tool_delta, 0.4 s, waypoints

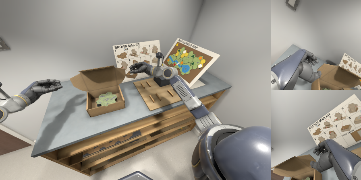R -23 330 545, -96 29 -2, -2 0 100, 28, tips 15 25 125, 21 68 126, 4 68 126, -13 69 122, -28 71 109. L -405 329 395, 72 29 63, 66 1 -75, 28, tips 15 -26 124, 21 -68 126, 4 -69 126, -12 -69 122, -27 -71 110. Base. Head -19 43. Camera 1379, 0 68 73, 100 0 0

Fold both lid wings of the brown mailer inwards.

R505505555497504501500t500500500i500500500m500500500r500501500l500500500 L505483548497504500501t500500500i500500500m500500500r500500500l499500500 B500500500 E501500
